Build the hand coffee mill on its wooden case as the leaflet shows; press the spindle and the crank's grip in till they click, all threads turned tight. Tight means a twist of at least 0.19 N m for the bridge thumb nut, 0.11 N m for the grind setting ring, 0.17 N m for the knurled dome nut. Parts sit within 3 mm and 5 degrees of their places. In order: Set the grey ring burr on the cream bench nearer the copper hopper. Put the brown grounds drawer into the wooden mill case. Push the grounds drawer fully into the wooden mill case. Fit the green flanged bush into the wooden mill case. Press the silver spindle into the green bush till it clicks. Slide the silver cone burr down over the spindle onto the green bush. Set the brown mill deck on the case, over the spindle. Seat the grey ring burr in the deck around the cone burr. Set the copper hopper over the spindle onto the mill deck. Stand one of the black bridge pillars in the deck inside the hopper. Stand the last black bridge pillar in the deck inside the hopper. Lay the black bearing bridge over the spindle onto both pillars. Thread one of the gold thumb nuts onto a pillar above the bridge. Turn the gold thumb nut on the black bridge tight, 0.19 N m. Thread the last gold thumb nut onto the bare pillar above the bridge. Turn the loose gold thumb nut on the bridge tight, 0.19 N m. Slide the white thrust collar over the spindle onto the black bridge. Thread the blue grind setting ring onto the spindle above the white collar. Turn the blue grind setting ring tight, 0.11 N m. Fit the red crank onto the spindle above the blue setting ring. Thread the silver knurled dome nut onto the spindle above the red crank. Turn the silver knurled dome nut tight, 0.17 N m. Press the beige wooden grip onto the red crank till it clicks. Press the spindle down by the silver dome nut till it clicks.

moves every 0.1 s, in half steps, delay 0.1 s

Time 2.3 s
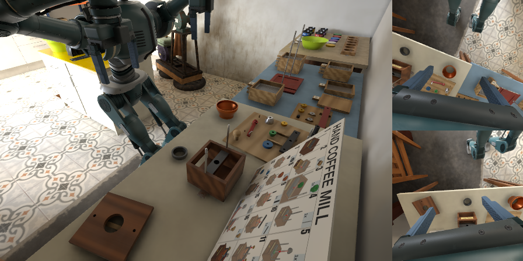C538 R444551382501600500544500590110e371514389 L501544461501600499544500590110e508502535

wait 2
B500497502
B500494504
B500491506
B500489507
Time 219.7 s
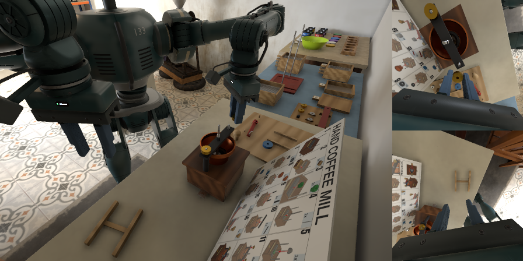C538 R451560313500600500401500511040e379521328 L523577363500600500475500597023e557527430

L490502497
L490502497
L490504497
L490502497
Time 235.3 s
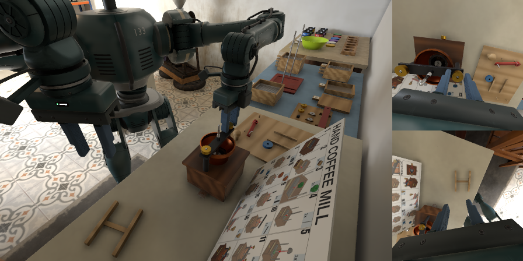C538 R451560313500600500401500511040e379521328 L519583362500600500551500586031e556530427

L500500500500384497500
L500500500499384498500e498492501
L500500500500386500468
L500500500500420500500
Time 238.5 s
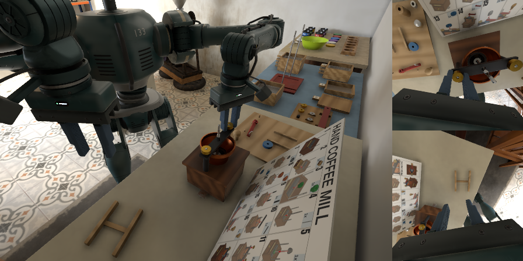C538 R451560313500600500401500510040e379521329 L518584362500600501404500472023e557536426

L502500499500614503500
L502500499500580503500
L502500499498536501500
L502500499498508501500
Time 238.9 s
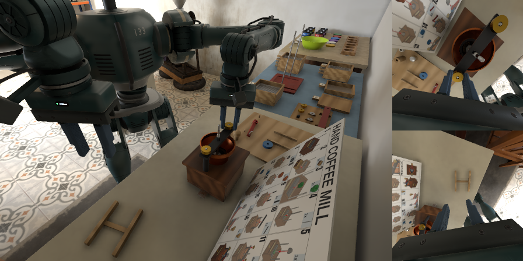C538 R451560313500600500401500511040e379521328 L518584362500600500404500528023e557536426

hold
L502500499500498500510
L502500499500498500508
hold
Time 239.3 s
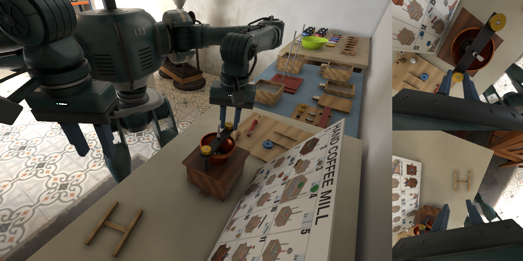C538 R451560313500600500401500511040e379521328 L519584362500600500404500528033e557536426

hold
L500500500500496500500
L500500500500462500500
L500500500500418500500
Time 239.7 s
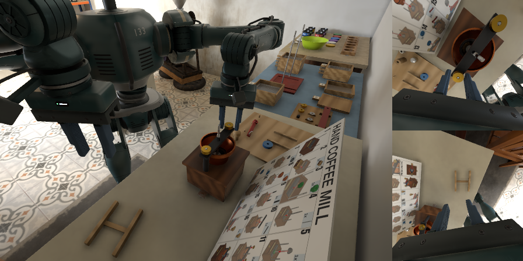C538 R451560313500600500401500511040e379521328 L519584362500600500402500518031e557536426

L498500501500390500500e501490504
L500500500502384499500
L500500500500384497500
L500500500502382499500
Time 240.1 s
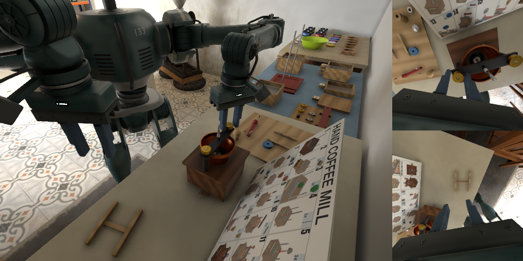C538 R451560313500600500401500511040e379521328 L519584362500600500418500442031e557535427

L498500501500382500500e501494504
L500500500502382499500
L500500500500382497500
L500500500500382497500
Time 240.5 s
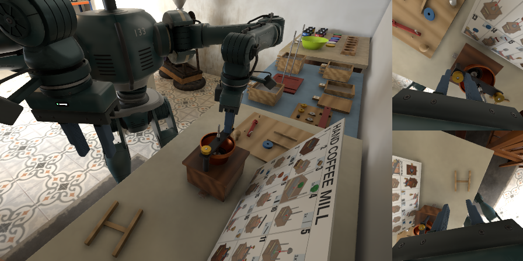C538 R451560313500600500401500511040e379521328 L519584362500600500489500401031e557534427

L500500500500384497500e499492498
L500500500500384500500
L499500498500382500500
L500500500502382499500e500490503
